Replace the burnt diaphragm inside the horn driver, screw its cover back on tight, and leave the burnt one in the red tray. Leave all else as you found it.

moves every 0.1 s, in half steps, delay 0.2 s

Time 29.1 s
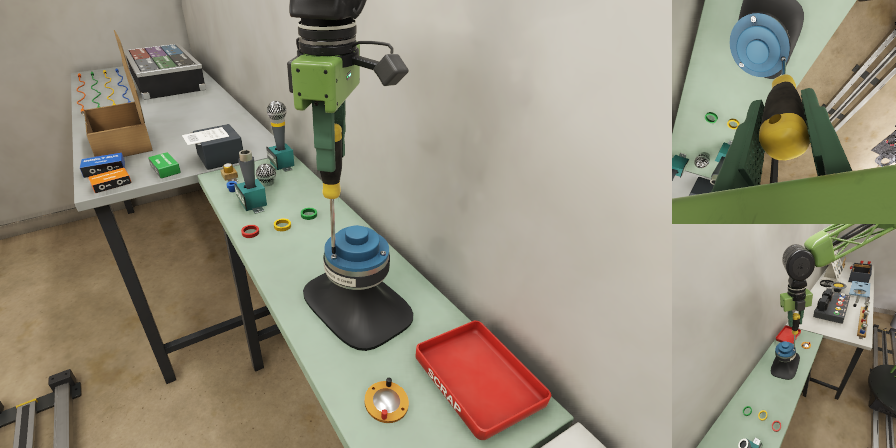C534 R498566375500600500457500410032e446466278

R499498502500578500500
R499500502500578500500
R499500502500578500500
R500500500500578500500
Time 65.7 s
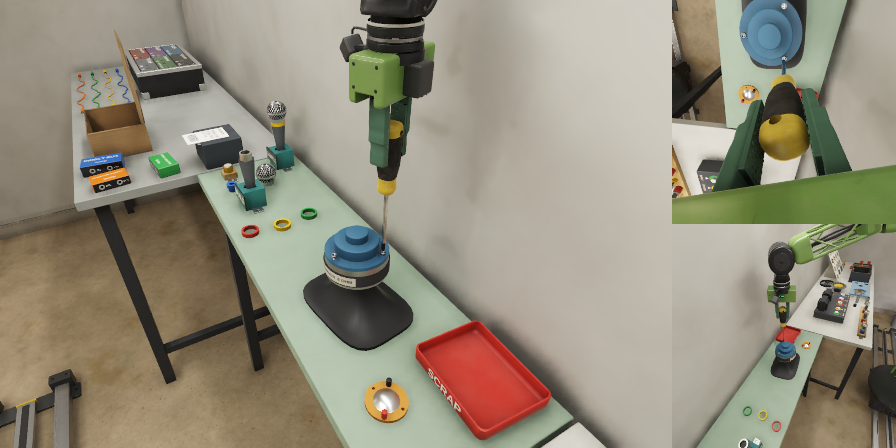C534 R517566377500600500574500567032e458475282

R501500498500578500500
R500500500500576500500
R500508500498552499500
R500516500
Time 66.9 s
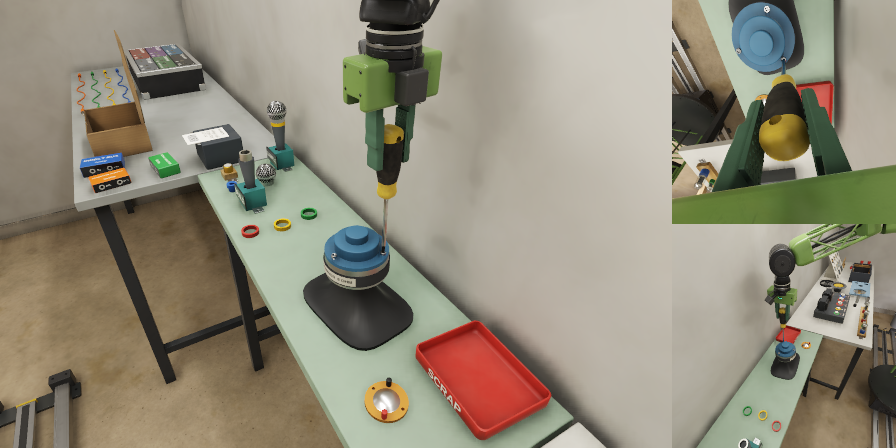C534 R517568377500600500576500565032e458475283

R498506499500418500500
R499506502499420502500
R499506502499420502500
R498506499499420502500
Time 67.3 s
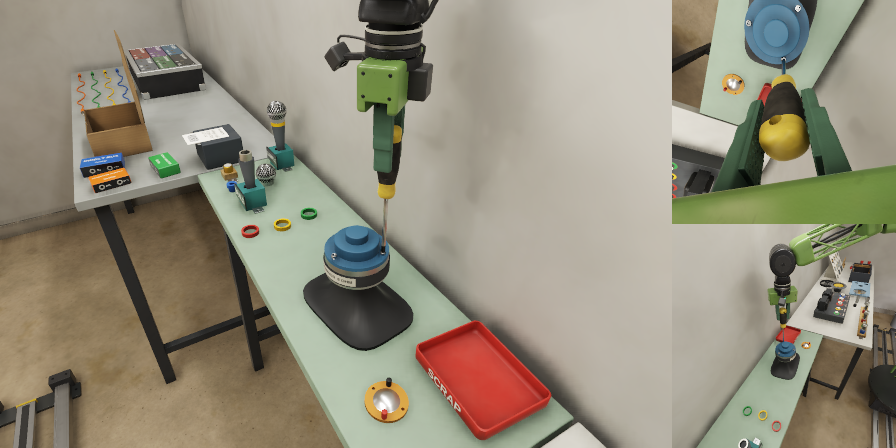C534 R517568377501600500525499597032e457475283

R498506499500418500500
R498506499499418502500
R498506499499420502500
R498506499499420502500
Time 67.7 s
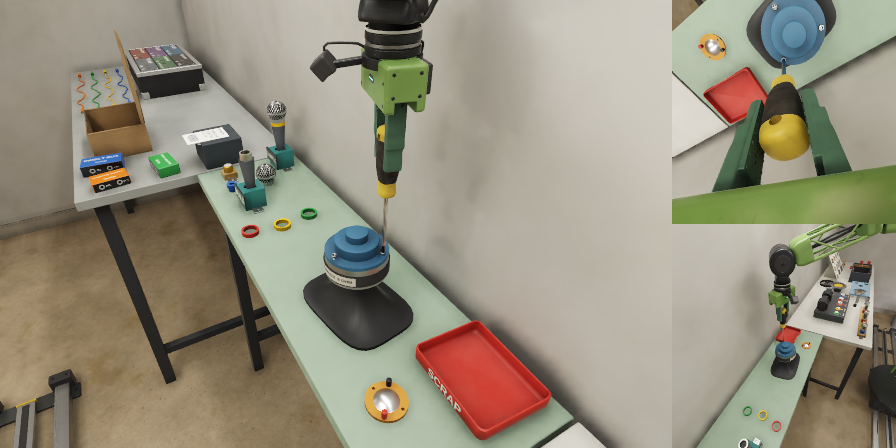C534 R516568377501600501466500594032e457475282

R498506499499420502500
R498506499497420501500
R498506499497418501500
R499508497499418502500
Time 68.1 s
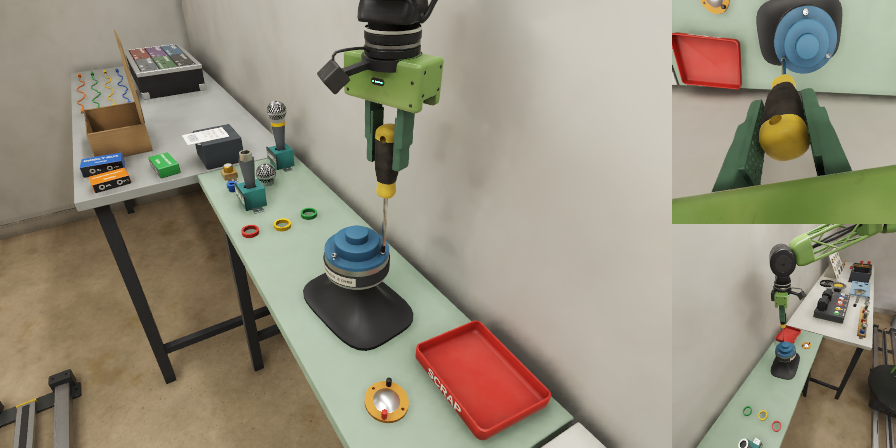C534 R516568377501600501419500558032e457474282

R501508498499420502500
R501508498497420501500
R498508499497420501500
R499508497497420501500
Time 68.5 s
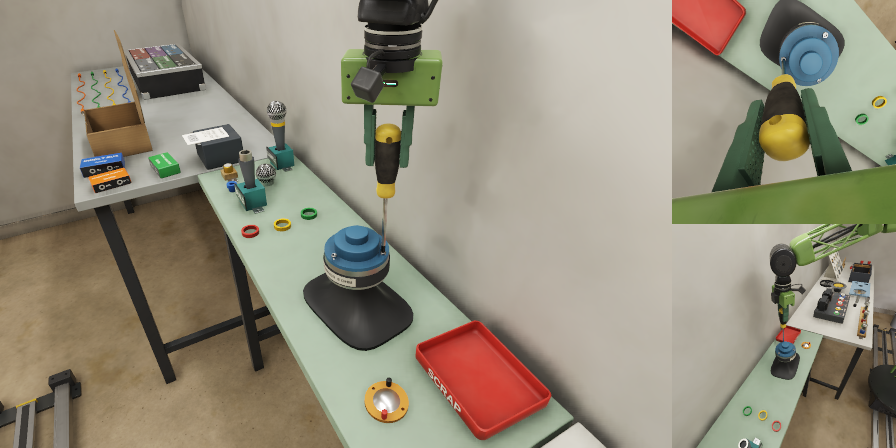C534 R516568377500600501400500502032e457474282

R501508498497418501500
R501508498497418501500
R501508498497420501500
R501508498497420501500
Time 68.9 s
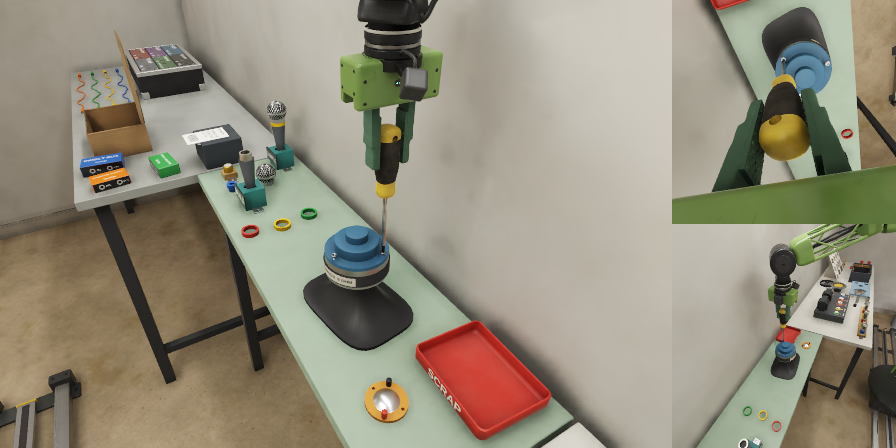C534 R516568377500600501417501444032e457474282

R501508498497420501500
R501508498498420499500
R501508498498418499500
R501508498498440499500
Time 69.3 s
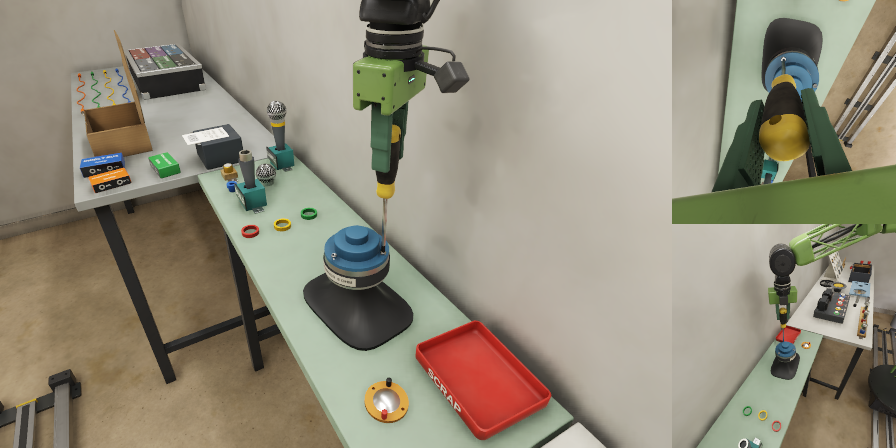C534 R517568377500600501463501407032e457474282

R501508498497472501500
hold
hold
R501506498
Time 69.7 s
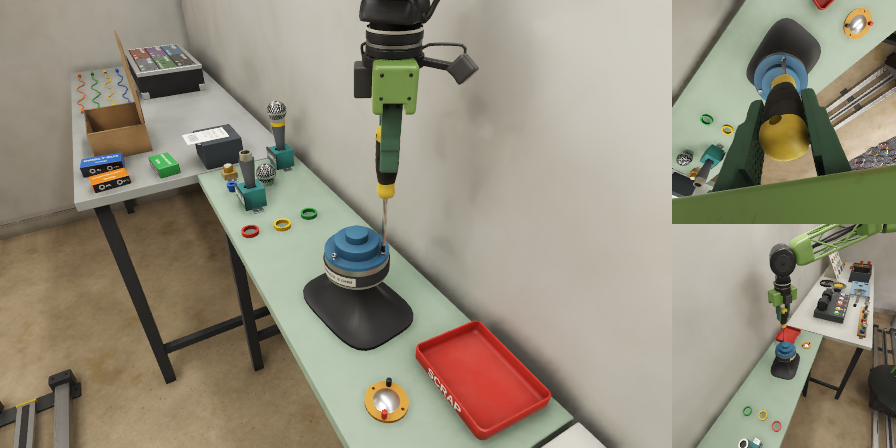C534 R517568377500600501497501400032e458474282

R500498500
R498488499498506499500
R498486499498534499500
R498492499500562500500
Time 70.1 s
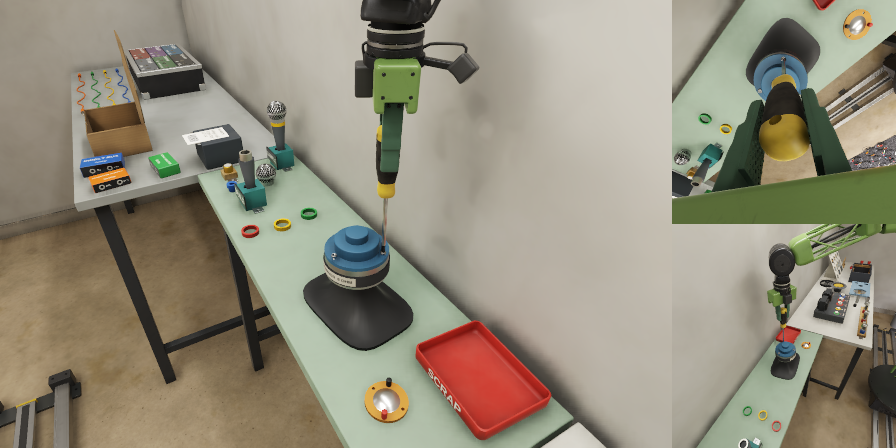C534 R517567377500600500495500400032e457474282

R500502500500574500500
R500500500500578500500
R500498500500580500500
R500500500500578500500
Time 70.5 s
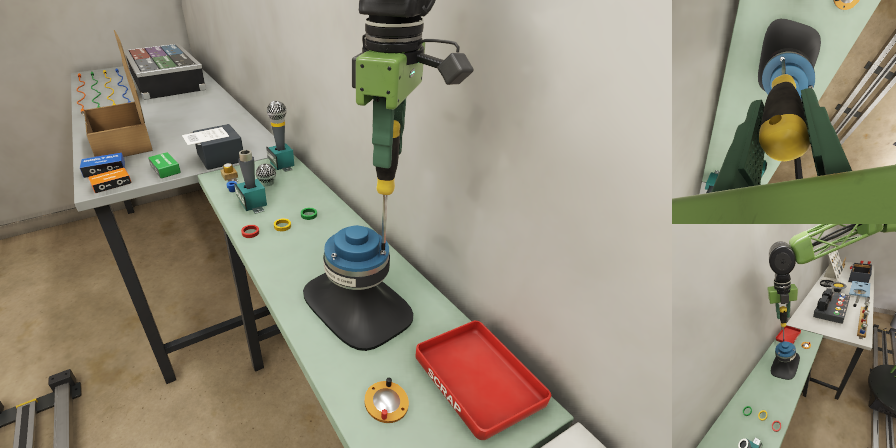C534 R516566377500600500445500417032e457474282

R500498500500578500500
R499500502500578500500
R499500502500578500500
R500500500500578500500
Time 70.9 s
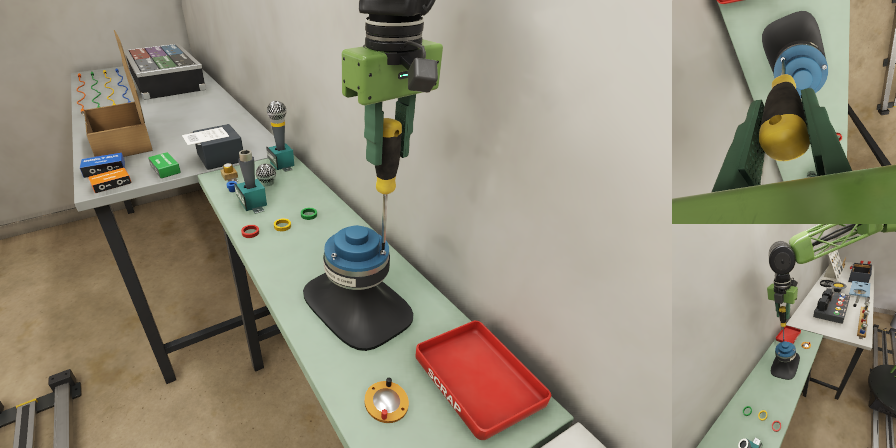C534 R516566377500600500407500463032e457474282

R500500500500578500500
R500500500500580500500
R499500502500580500500
R502500501500578500500
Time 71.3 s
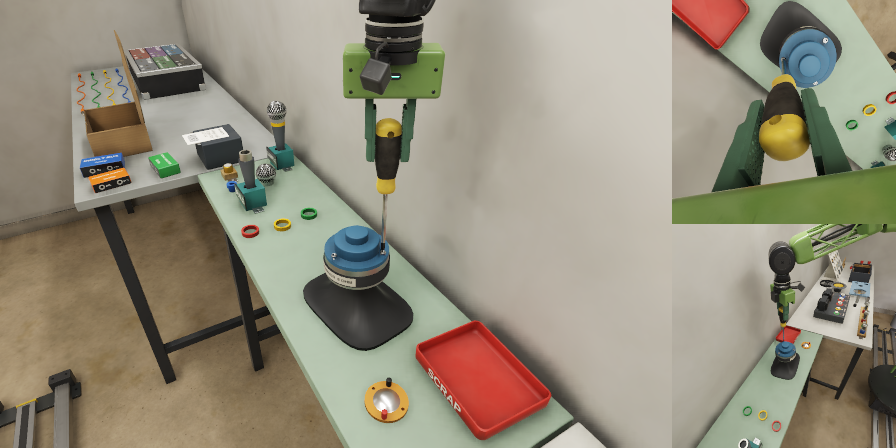C534 R516566377500600500402500522032e457474282

R502500501500578500500
R500500500500578500500
R500500500500578500500
R500498500500578500500
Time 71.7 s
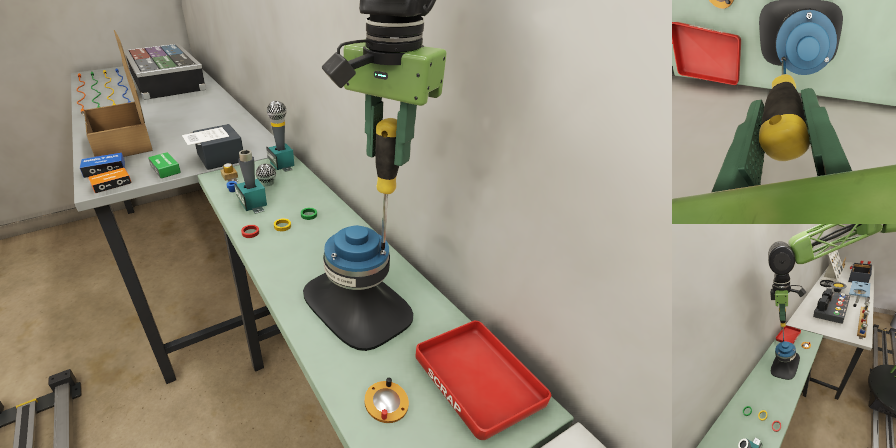C534 R516566377500600500432500573032e457475282

R500498500500578500500
R500500500500578500500
R502500501500580500500
R502500501500580500500
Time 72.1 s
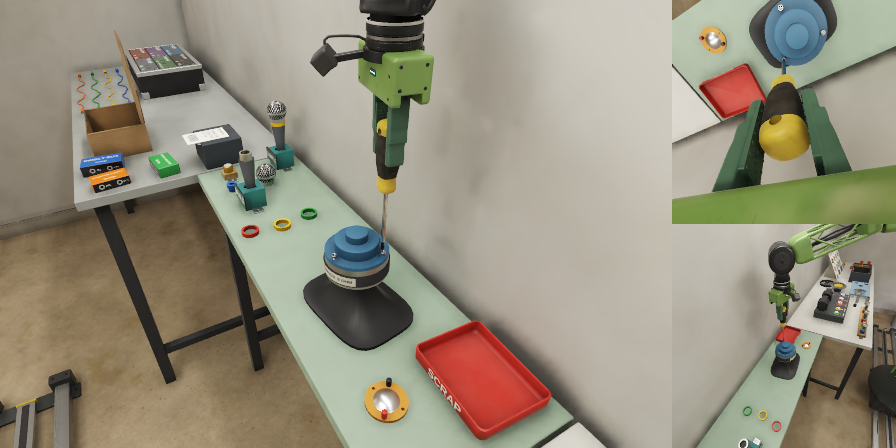C534 R516566377500600500486500599032e457475282

R500500500500578500500
R500500500500578500500
R501500498500578500500
R501500498498578499500
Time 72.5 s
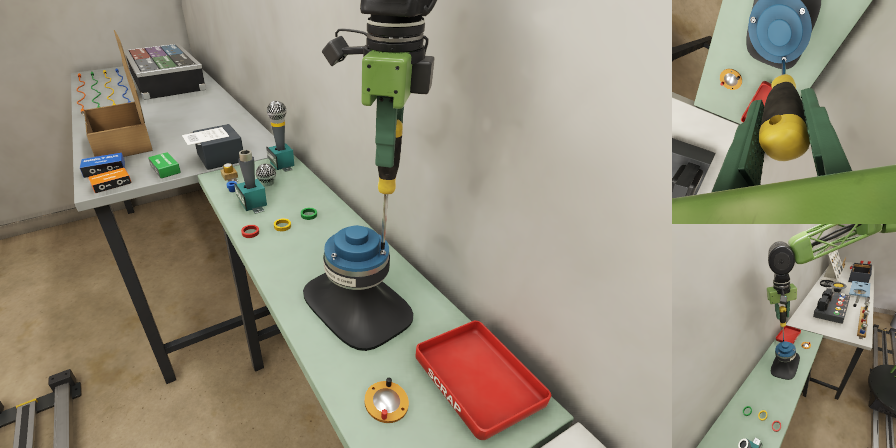C534 R517566378500600500545500589032e458475282

R500498500498578499500
R500500500500578500500
R501500498501578498500
R500498500500578500500
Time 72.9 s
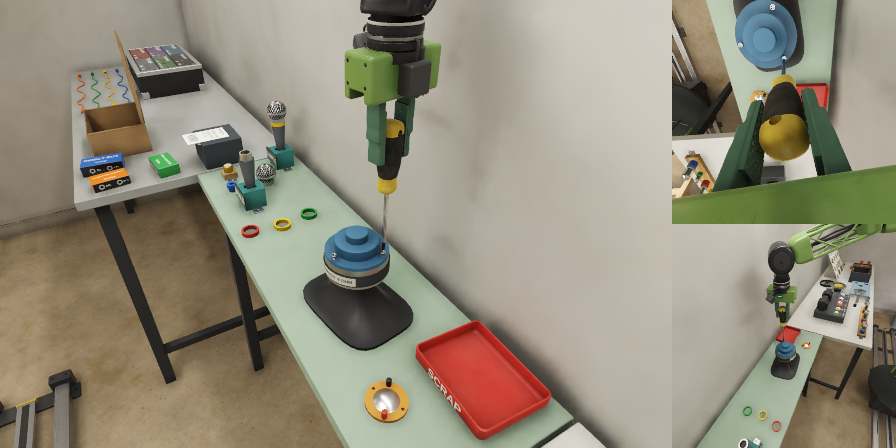C534 R517566377500600500587500548032e458475282

R500500500500576500500
R501508498500552500500
R498516499
R499514502500476500500
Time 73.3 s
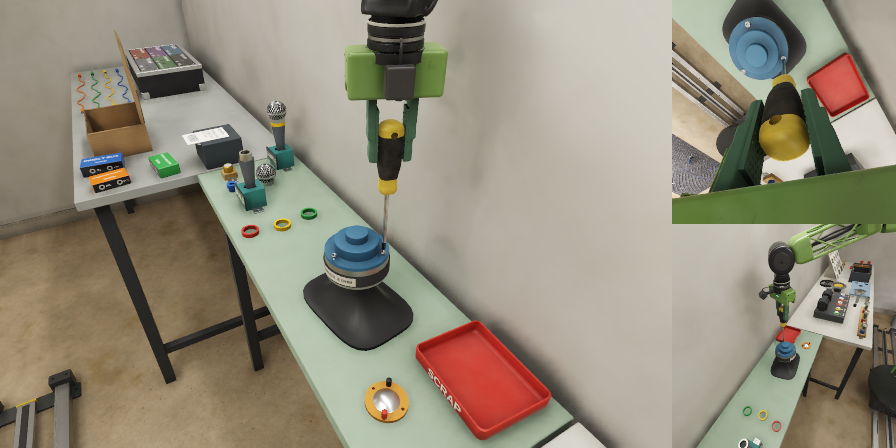C534 R517567377500600500600500499032e458475282

R500508500500440500500
R500506500500424500500
R500506500500420500500
R499506502498420499500
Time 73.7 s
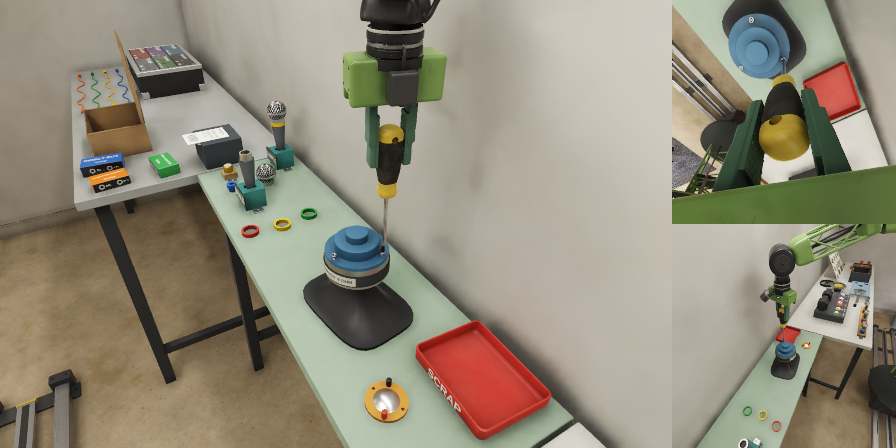C534 R517568377500600500594500533032e458475282

R499506502498420499500
R500506500499420502500
R500506500499418502500
R500506500499418502500
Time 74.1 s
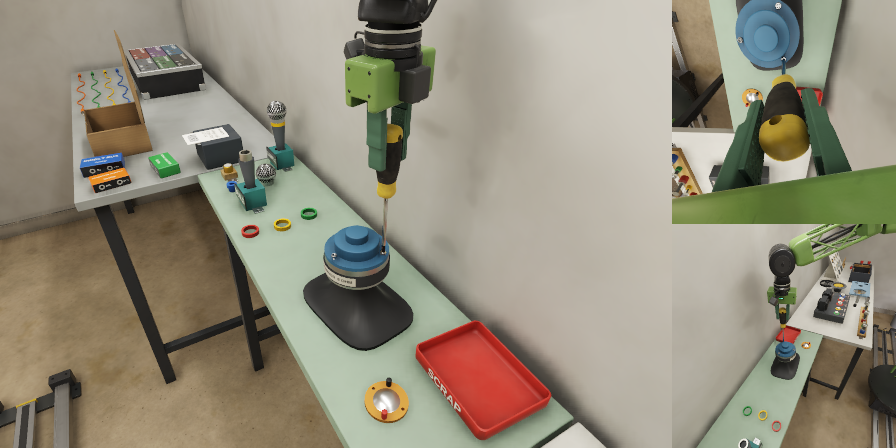C534 R517568377501600500559500580032e457475283

R499506502500420500500
R500506500499420502500
R498506499499420502500
R498506499499420502500
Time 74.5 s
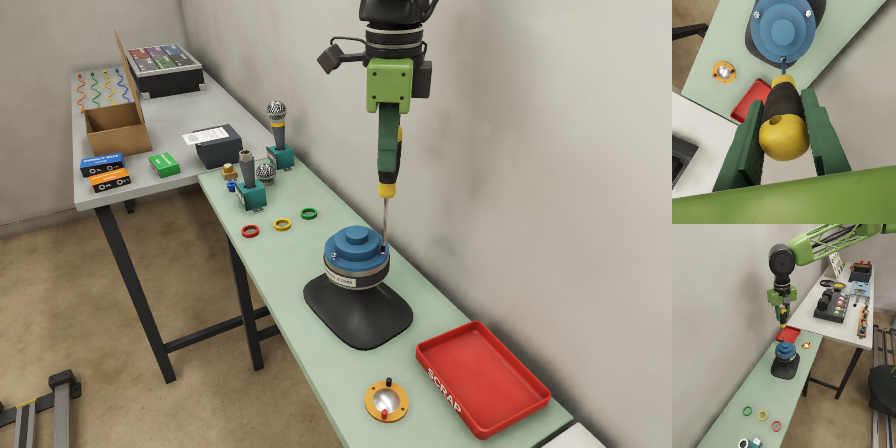C534 R517568378500600500503500600032e457475283

R498506499499418502500
R498506499499418502500
R498506499499420502500
R498506499497420501500
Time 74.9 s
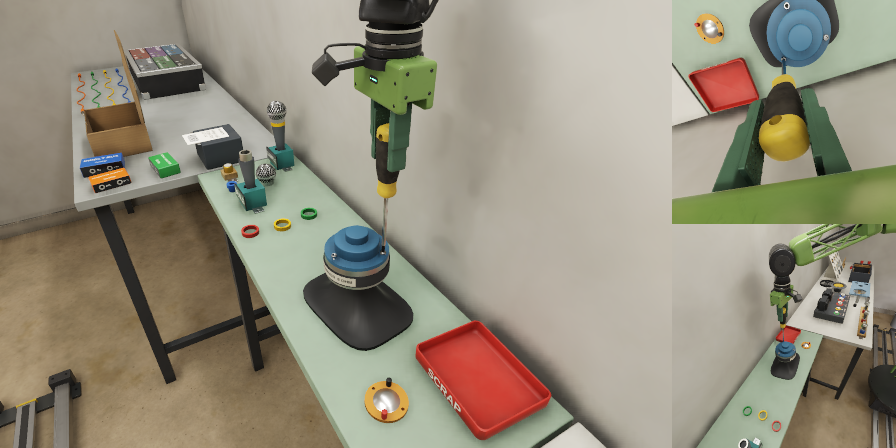C534 R517568377501600501446500584032e457474282

R498506499497418501500
R498506499499418502500
R498506499499420502500
R498506499497420501500
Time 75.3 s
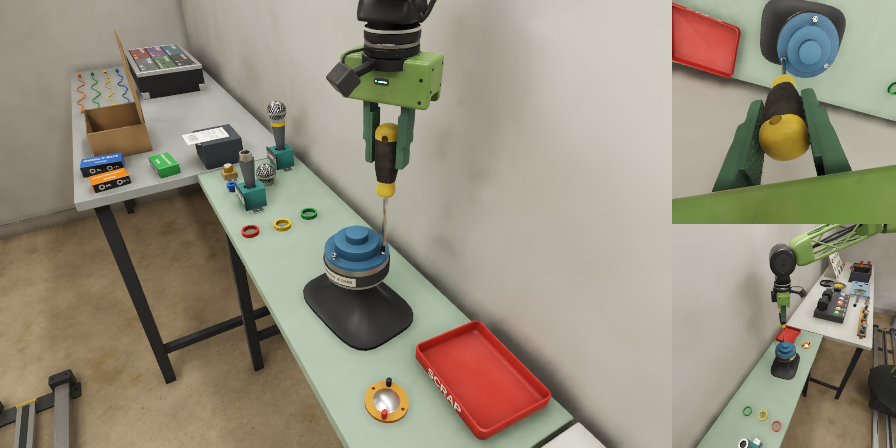C534 R516568377501600501407500538032e457474282

R499508497497420501500
R501508498499420502500
R499508497499418502500
R498508499497418501500
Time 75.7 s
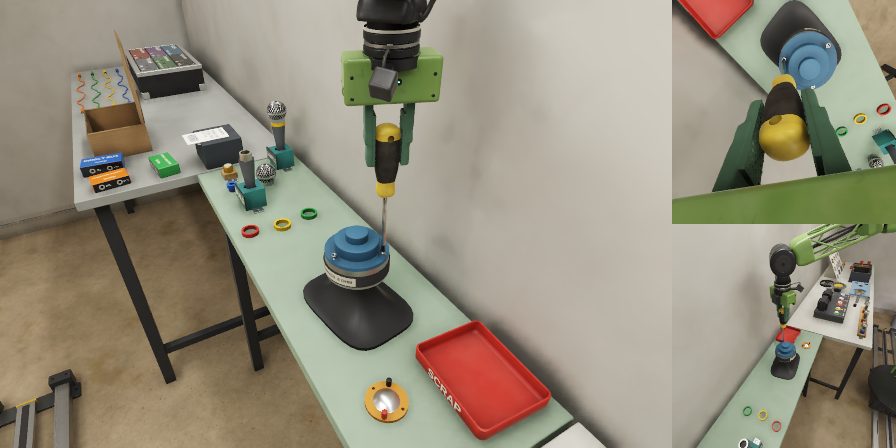C534 R516568377500600501402501479032e457474282

R499508497497420501500
R501508498497420501500
R501508498497420501500
R501508498497420501500
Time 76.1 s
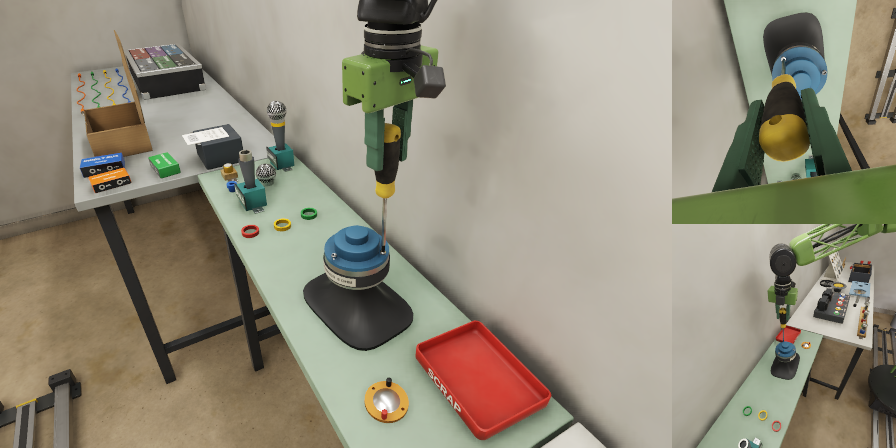C534 R516568377500600501431501427032e457474282

R501508498497418501500
R501508498497418501500
R501508498498440499500
R499508497498474499500
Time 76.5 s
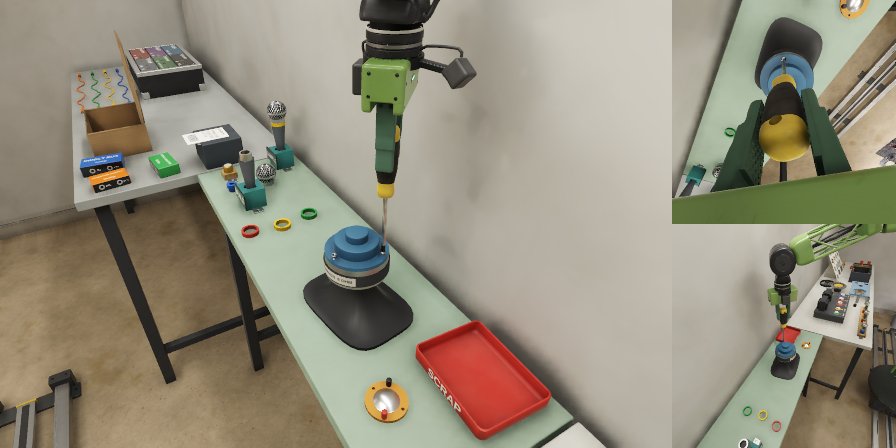C534 R517568377500600501485501401032e457474282

hold
R500508500497498501500
hold
hold
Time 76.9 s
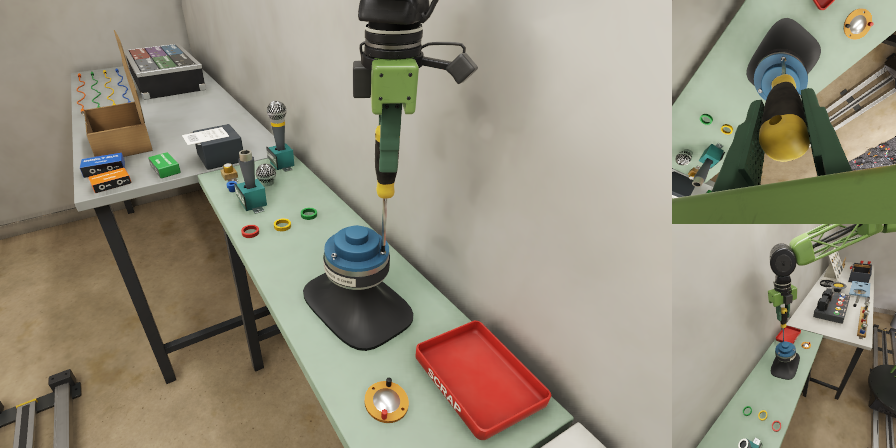C534 R516568377500600501496501400032e457474282

R501500498
R501492498
R498486499498520499500
R498490499498552499500
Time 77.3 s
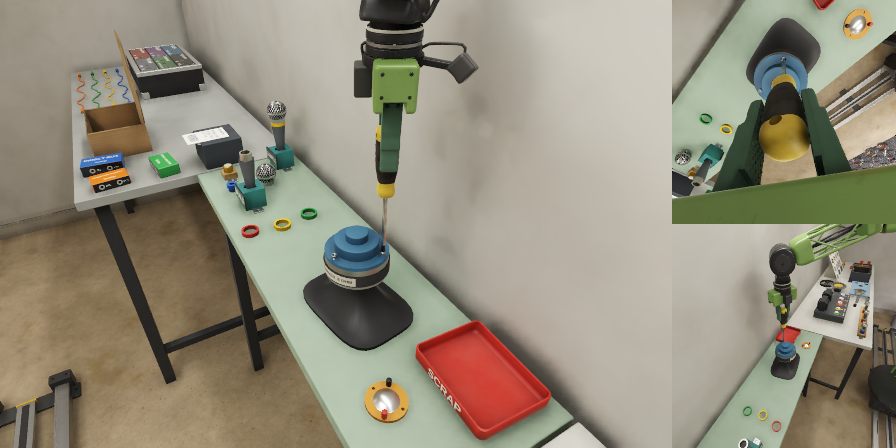C534 R517567377500600500496500400032e457474282

R499498502500572500500
R500500500500578500500
R500498500500578500500
R500500500500578500500
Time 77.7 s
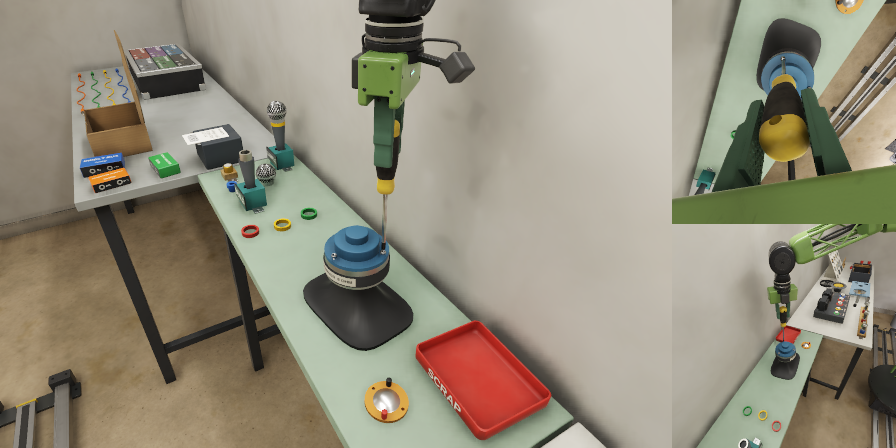C534 R516566377500600500450500413032e457474282

R500500500500578500500
R499498502500578500500
R499500502500578500500
R500502500500580500500
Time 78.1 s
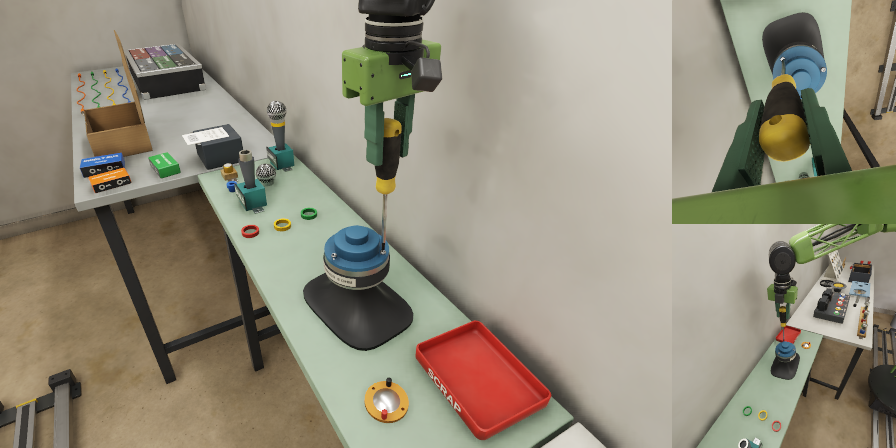C534 R516566377500600500410500457032e457474282

R500500500500580500500
R502498501500578500500
R502500501500578500500
R500500500500578500500
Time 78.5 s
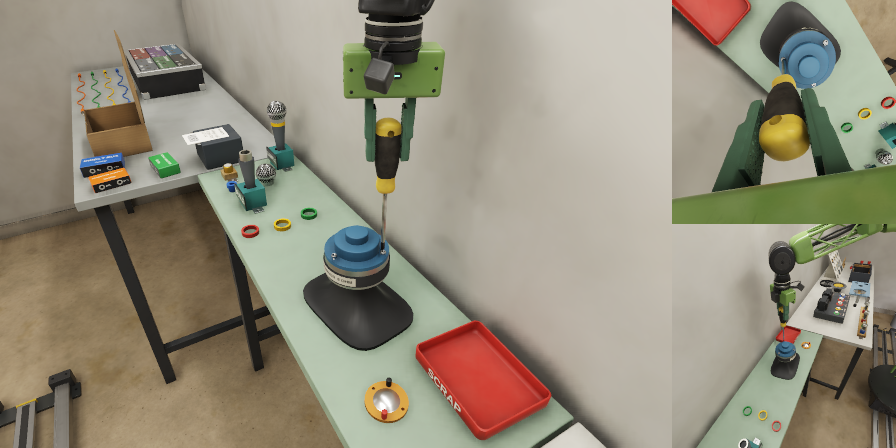C534 R516566377500600500401500516032e457474282

R500500500500578500500
R500500500500578500500
R502500501500578500500
R502500501500578500500
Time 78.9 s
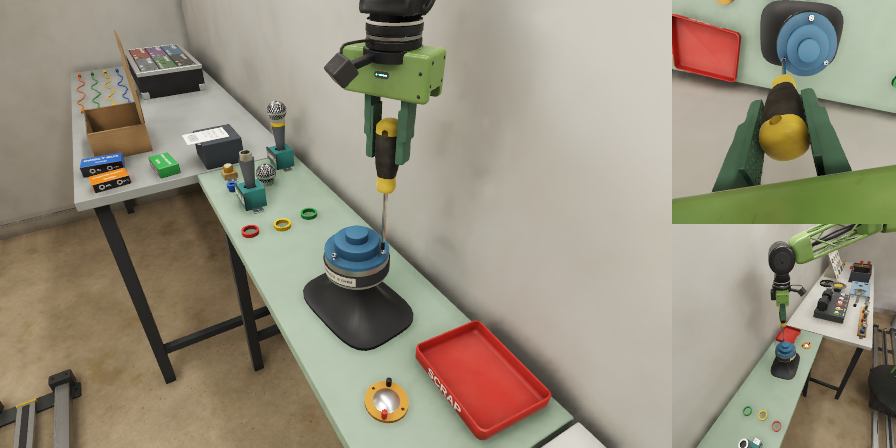C534 R516566377500600500428500569032e457475282

R500500500500578500500
R500498500500580500500
R500498500500580500500
R500500500500578500500
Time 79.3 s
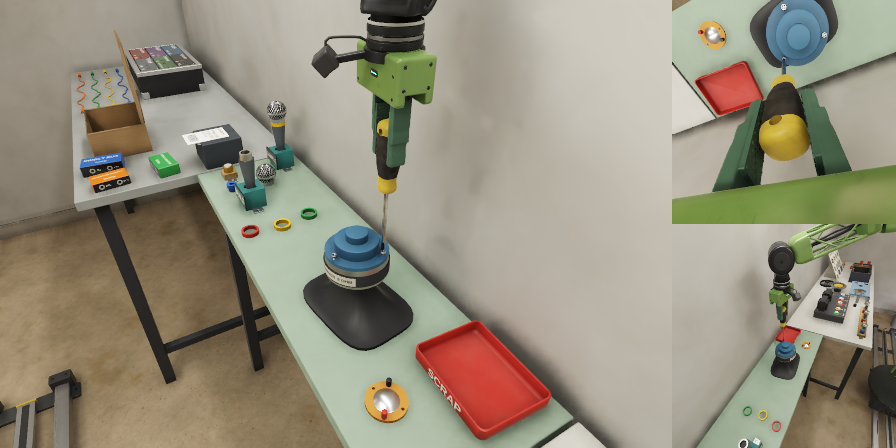C534 R517566378500600500480500598032e458475282

R500500500500578500500
R500500500500578500500
R501500498498578499500
R501500498498578499500
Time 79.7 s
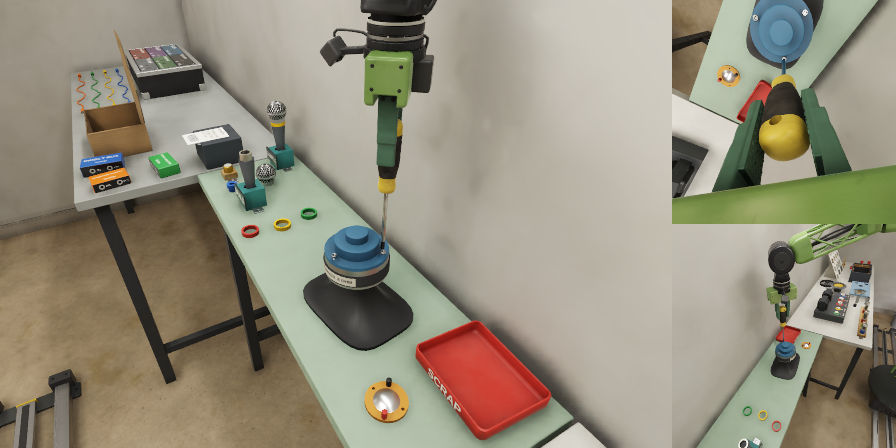C534 R517566378500600500539500592032e458475282

R500500500501578498500
R500500500501578498500
R500498500500578500500
R500500500500580500500
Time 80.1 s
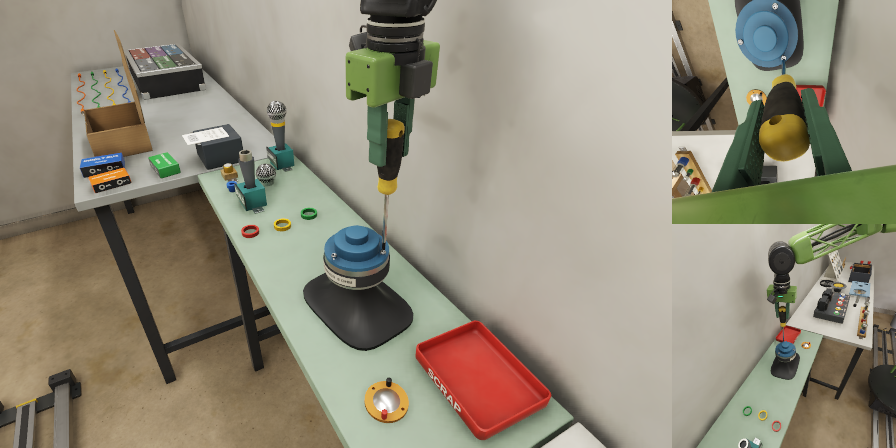C534 R517566377500600500584500554032e457474282

R501500498500580500500
R499502497500562500500
R500514500500532500500
R499516502500494500500
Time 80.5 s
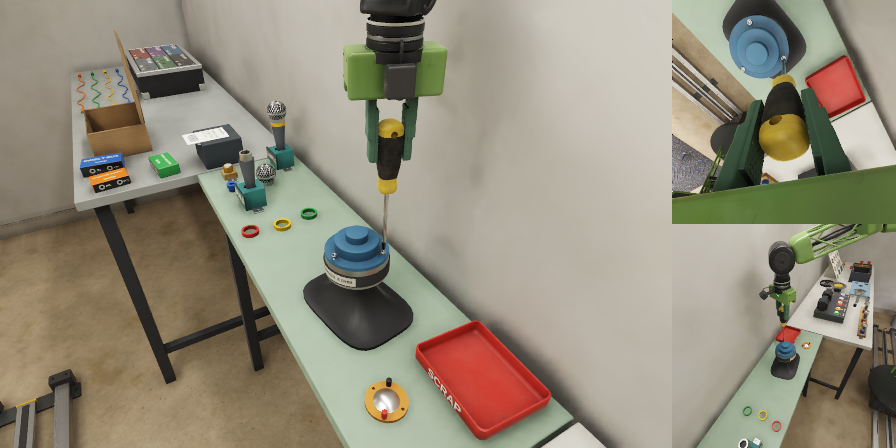C534 R517566377500600500600500501032e457474282

R500510500500454500500
R500506500500428500500
R500506500499420502500
R500506500499420502500
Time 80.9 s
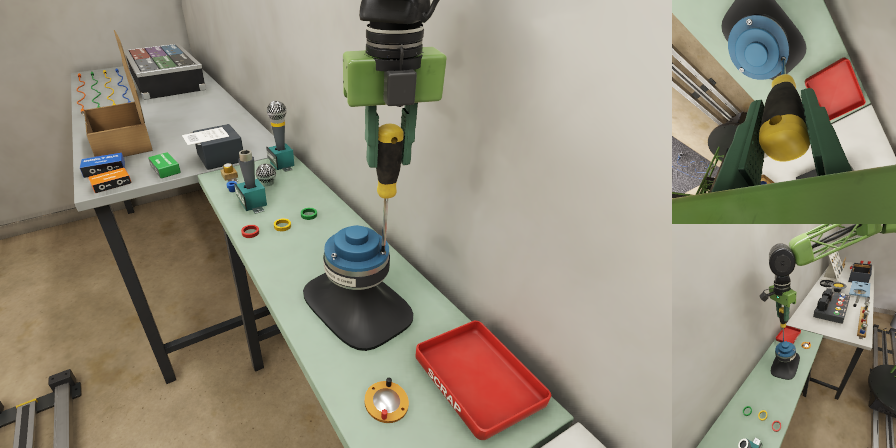C534 R517568377500600500596500527032e457475282

R500506500500420500500
R499506502500420500500
R499506502497418501500
R499506502499418502500
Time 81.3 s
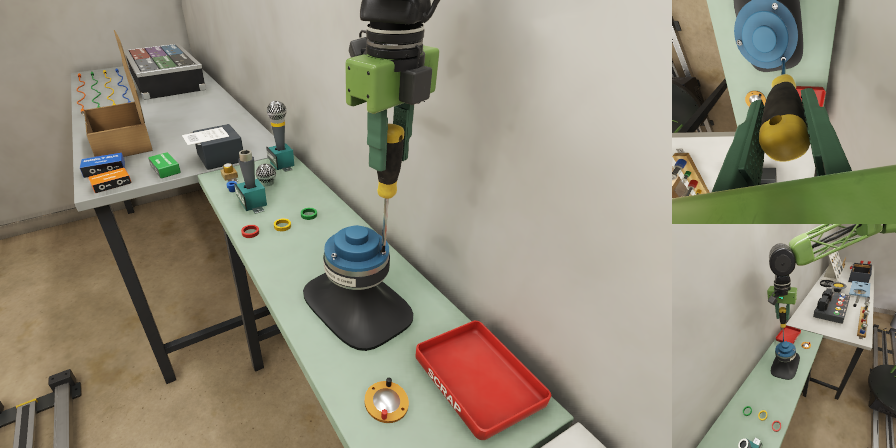C534 R517568377500600500564499577032e457475282

R500506500499420502500
R498506499499420502500
R498506499499420502500
R498506499499418502500
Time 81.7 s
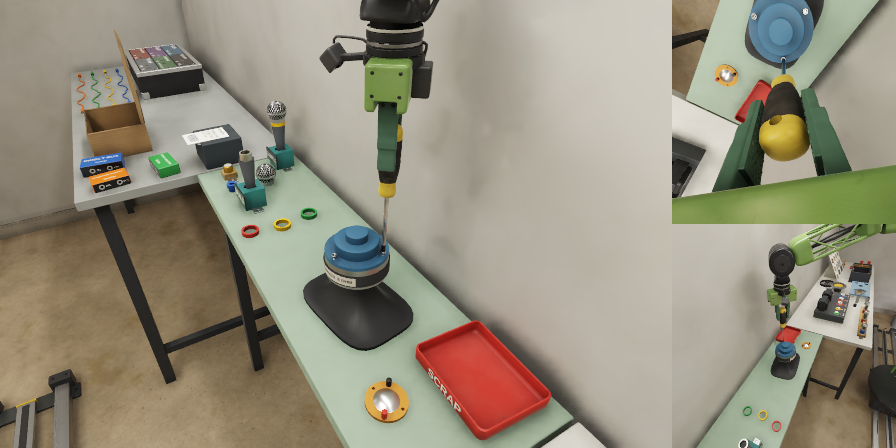C534 R517567378500600500509500600032e457475283

R498506499499418502500
R498506499499420502500
R498506499497420501500
R498506499497420501500
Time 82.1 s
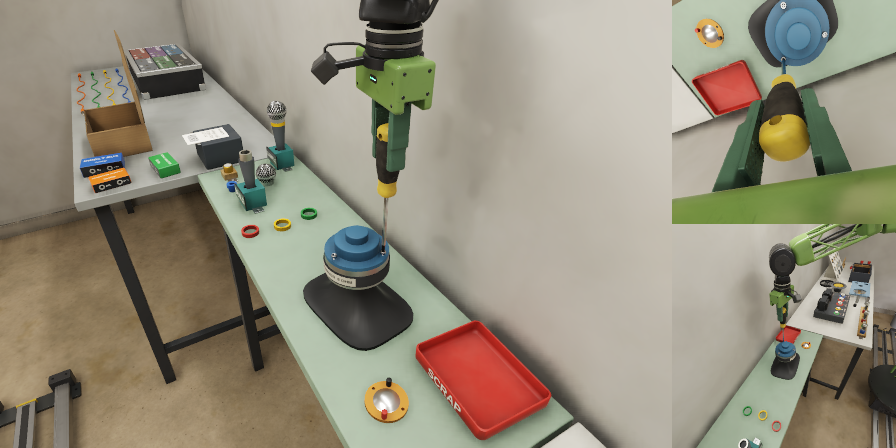C534 R517567378501600501451500587032e457474282

R498506499497420501500
R498506499499418502500
R498508499499418502500
R499508497497420501500
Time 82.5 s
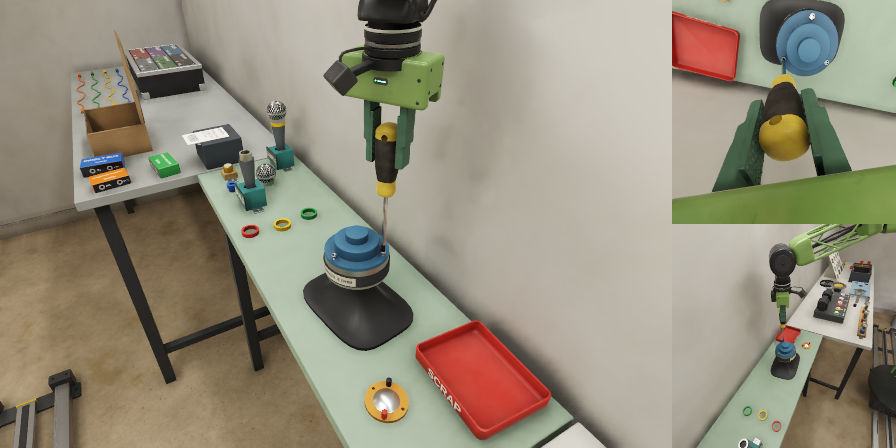C534 R516567378501600501410500544032e457474282

R498508499497420501500
R499508497497420501500
R501508498497420501500
R501508498497418501500
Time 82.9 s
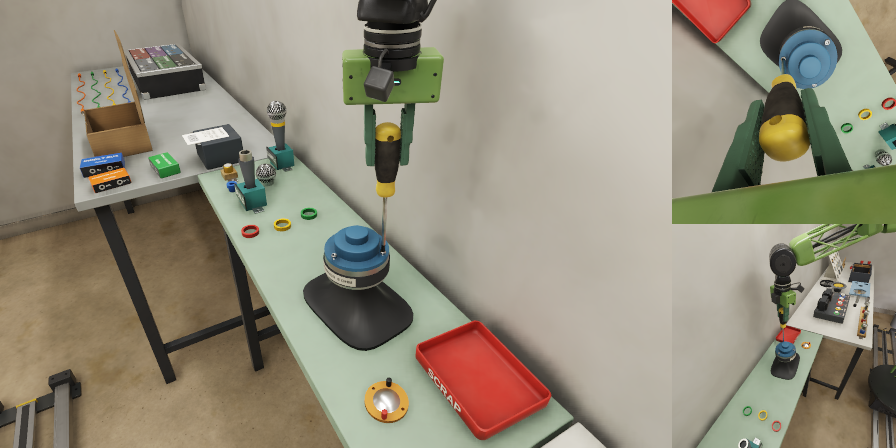C534 R516567377501600501401501485032e457474282

R499508497497418501500
R499508497497420501500
R501508498497420501500
R501508498497420501500
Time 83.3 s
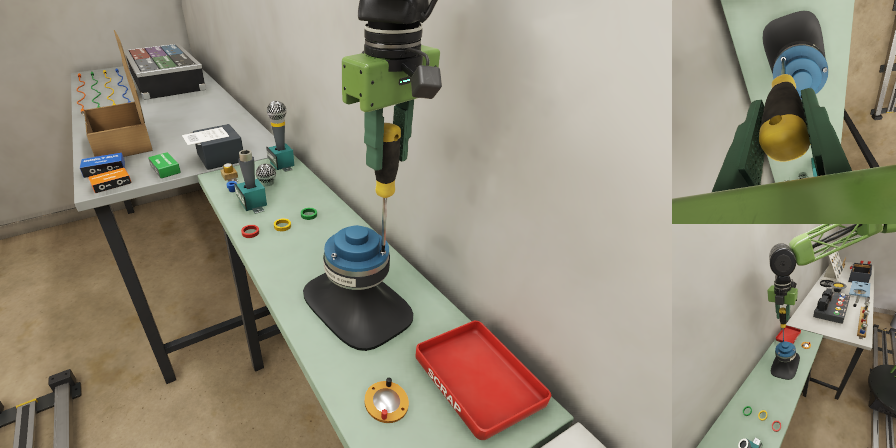C534 R516567377500600501427501432032e457474282

R501508498498420499500
R501508498498418499500
R501508498497428501500
R501508498497460501500
